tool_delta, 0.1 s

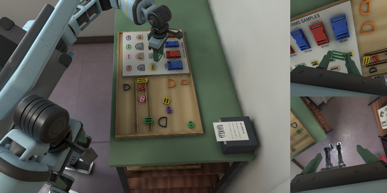R -191 596 225, 0 100 0, -27 0 -96, 110. L 45 833 809, 0 100 -1, -45 0 -89, 45. Base. Camera 907, -2 82 57, 100 2 0

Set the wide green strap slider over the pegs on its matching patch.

L467458502501499486490 B500500500
